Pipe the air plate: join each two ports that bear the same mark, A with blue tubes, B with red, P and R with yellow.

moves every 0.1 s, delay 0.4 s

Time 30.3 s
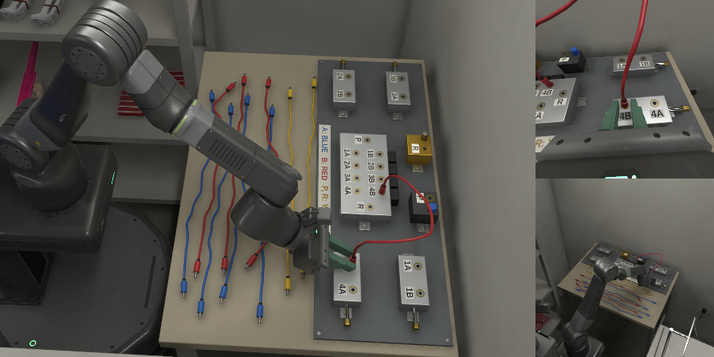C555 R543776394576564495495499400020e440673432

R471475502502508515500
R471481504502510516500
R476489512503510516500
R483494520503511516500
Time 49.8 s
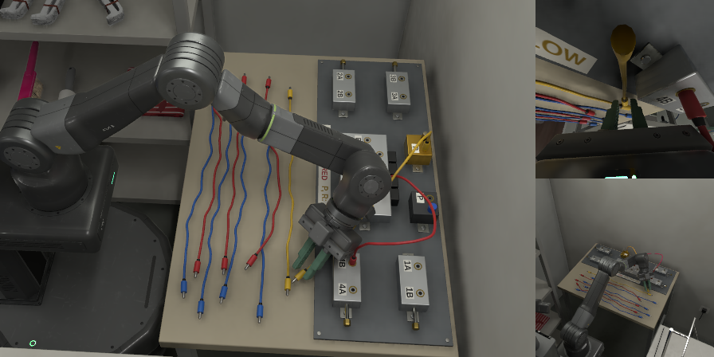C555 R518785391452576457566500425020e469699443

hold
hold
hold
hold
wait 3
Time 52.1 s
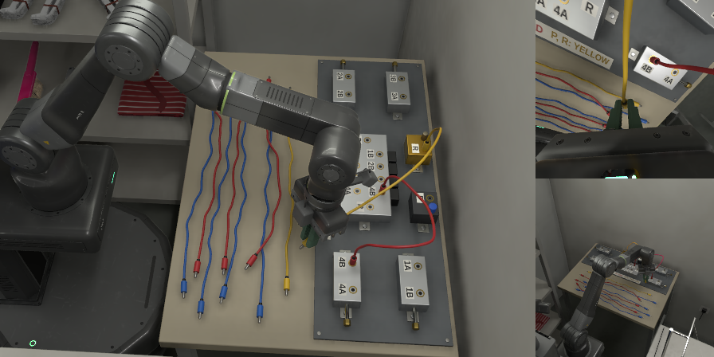C555 R521766400490599494548500412010e448678440

R509495519506506484500
R509495518506506484500
R511495518505506484500
R513496518505506483500
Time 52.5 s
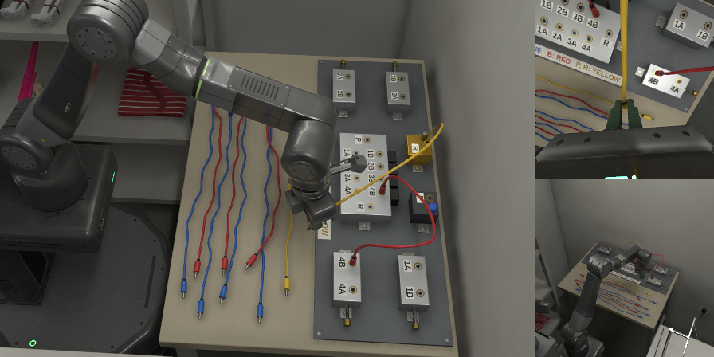C555 R525764408514599506538500408010e439671442

R517497518505506483500
R521498516504506483500
R528500513503505483500
R533503509504505483500
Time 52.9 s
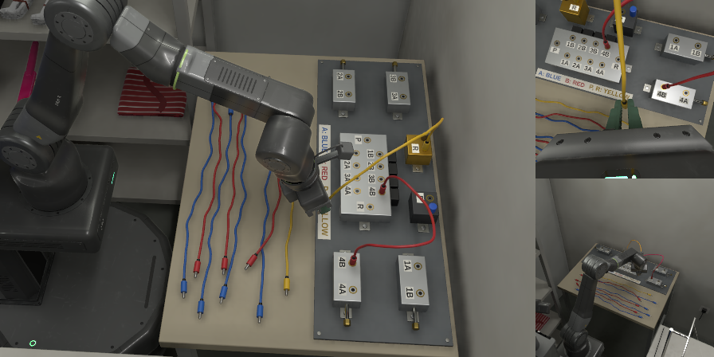C555 R529762416538592511529500404010e431666444

R534512507503503484500
R531520506502502487500
R521520504501501492500
R511515502
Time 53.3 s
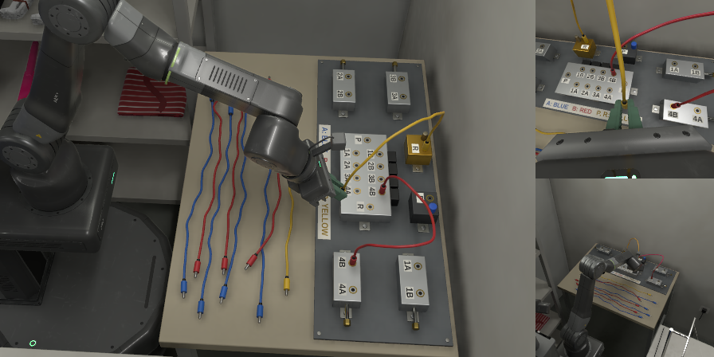C555 R539761423561578513520500402010e431665446

R503507501
hold
hold
hold
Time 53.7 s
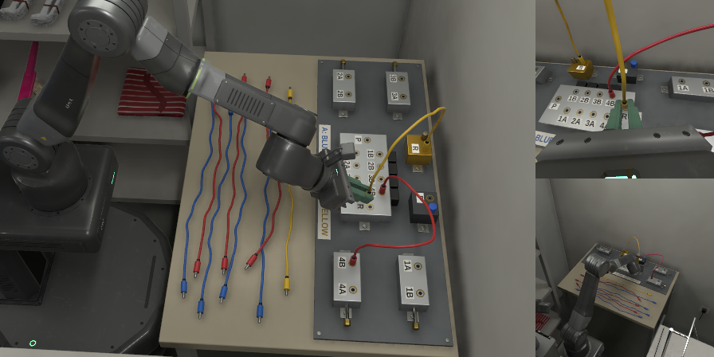C555 R553769426575565512516500401010e440671445

hold
R500503501
R500506501
R499506501
R499505501
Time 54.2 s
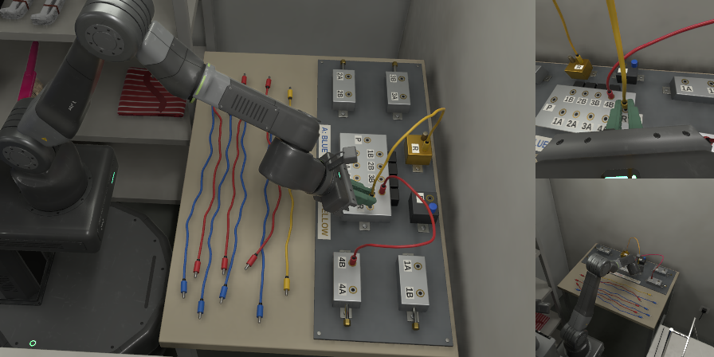C555 R554771426575564513517500401010e442672444

R499505500
R499506500
hold
hold
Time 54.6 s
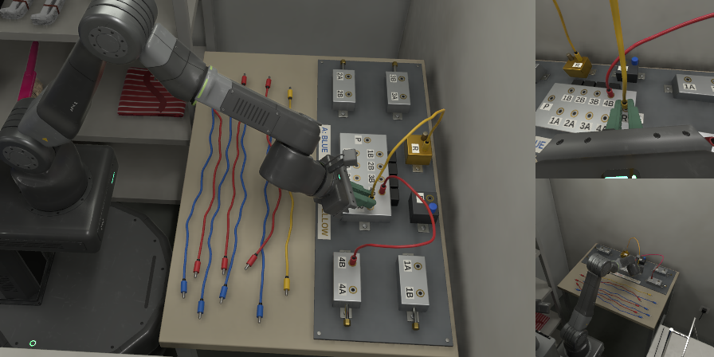C555 R554773426575565513517500401010e443673444

hold
R499507501500500501500
R499513501500500502500
R498515501499500503500
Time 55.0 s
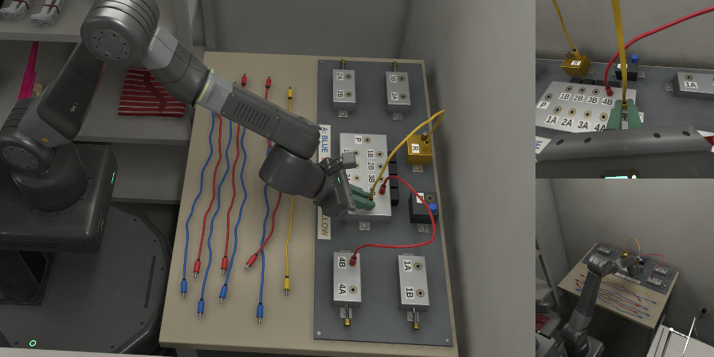C555 R554775426576564513517500401009e444674443

R498517501499500504500
R497518501500500505500
R497520501
R497521501
hold
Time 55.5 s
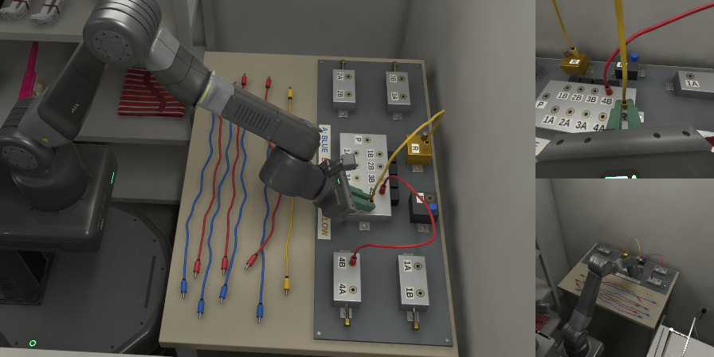C555 R554776426576564512516499401009e445675443

hold
R498510501500499503500
R498500501500499501500
R498498501
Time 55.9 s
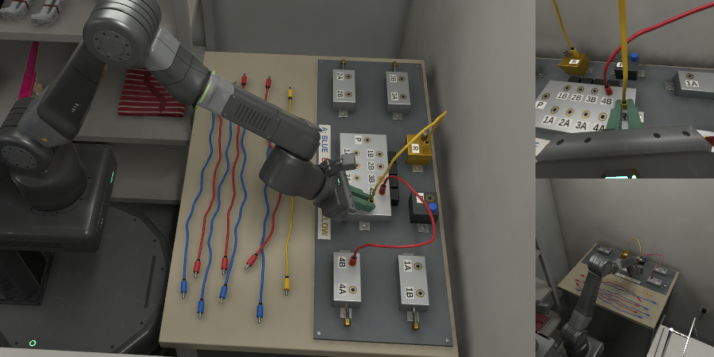C555 R554776426576564512516499401009e445675443

hold
hold
R498500501
R498501501500500500511
